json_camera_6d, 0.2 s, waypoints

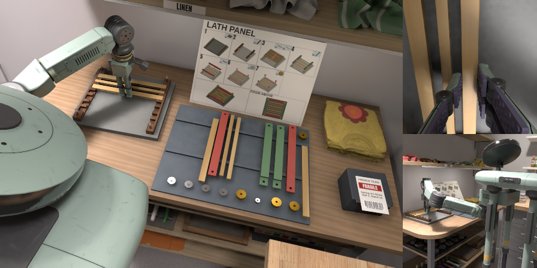R -268 -160 1178, -8 63 77, -17 76 -63, 19. Base. Camera 1682, 8 -63 -77
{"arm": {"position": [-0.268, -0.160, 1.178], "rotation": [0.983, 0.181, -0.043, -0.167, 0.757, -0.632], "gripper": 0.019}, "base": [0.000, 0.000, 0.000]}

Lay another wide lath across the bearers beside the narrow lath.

{"arm": {"position": [-0.268, -0.160, 1.178], "rotation": [0.983, 0.180, -0.043, -0.166, 0.757, -0.632], "gripper": 0.029}, "base": [0.000, 0.000, 0.000]}
